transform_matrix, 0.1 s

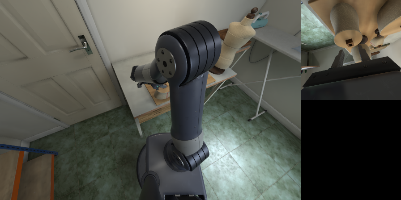R 466 74 137, 34 -63 -70, 88 47 1, 46. Base. Camera 10 154 664, 53 0 -85, 0 -100 0
matrix: -0.323 0.885 0.336 0.466 0.626 0.466 -0.626 0.074 -0.710 0.008 -0.704 0.137; gripper: 0.046
base: 0.000 0.000 0.000

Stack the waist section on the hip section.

matrix: -0.330 0.883 0.333 0.475 0.626 0.469 -0.622 0.060 -0.706 0.003 -0.708 0.118
